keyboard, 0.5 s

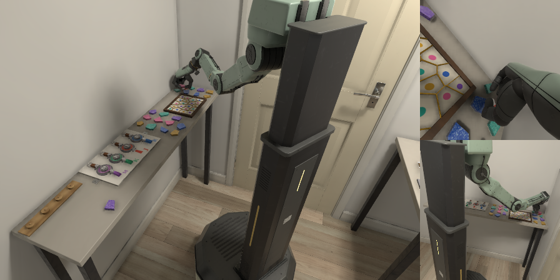R -149 757 1545, 2 99 16, -98 -1 18, 10, tips 22 36 128, 24 77 131, 8 53 89, -13 49 79. Base. Camera 787, 2 60 80, 100 -3 0

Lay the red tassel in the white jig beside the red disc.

> d13 f1 w41 e4
